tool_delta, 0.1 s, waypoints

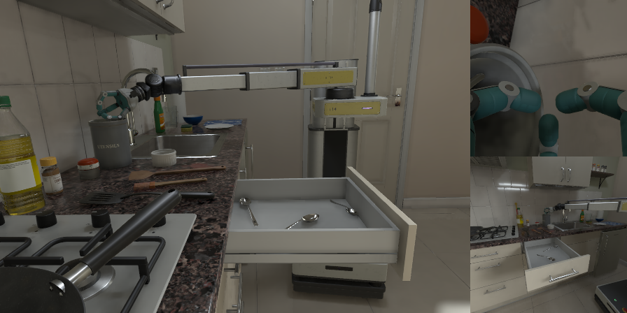R -484 91 1040, -64 35 -68, -69 -65 32, 16, tips 0 -16 132, 14 8 132, -14 8 132. Camera 1198, -1 25 97, 100 4 0

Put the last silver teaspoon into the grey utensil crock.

R513495495497503500501t500500500i501500500m500500500
